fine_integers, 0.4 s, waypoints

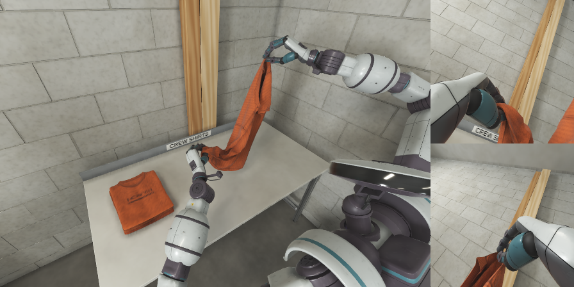R 744 -141 770, 76 40 -52, 47 21 86, 0, tips 23 54 151, 31 70 154, 6 66 153. L 754 193 372, 60 -76 -25, -74 -41 -54, 0, tips 24 -50 152, 29 -70 155, 6 -66 153. Base. Camera 86 571 1004, 66 -44 -61, -54 -84 2
74443,-14116,76955,12589,20133,11595,0,2320,5379,15093,3093,7013,15419,627,6650,15307,75403,19335,37221,17286,-15880,17892,0,2356,-4984,15170,2850,-6962,15482,609,-6624,15320,0,0,0

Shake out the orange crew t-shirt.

73736,-16447,72941,12565,20974,11455,0,2409,7032,14409,2935,5597,14861,666,6184,15079,75947,20833,44185,15574,-18276,18491,0,2446,-6993,14366,2911,-5299,14837,593,-6114,15025,0,1,2
